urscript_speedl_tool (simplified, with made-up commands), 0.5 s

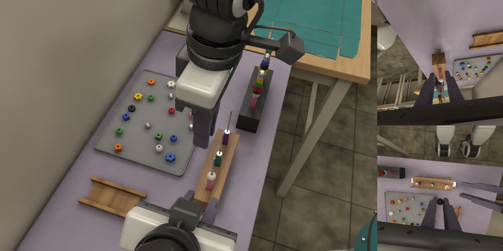R 37 425 310, -1 100 0, -39 0 -92, 17. L 33 494 223, 24 71 66, -94 1 33, 28. Base. Camera 605, 2 79 61, 100 -3 0

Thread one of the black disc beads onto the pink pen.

right: speedl(in_tool([0.045, 0.034, -0.033, 0.01, 0.00, -0.07]), a=5)
right: rq_move(254)
left: speedl(in_tool([0.000, 0.000, 0.000, 0.00, 0.00, 0.00]), a=5)
left: rq_move(200)
set_base([0.000, 0.000, 0.000])
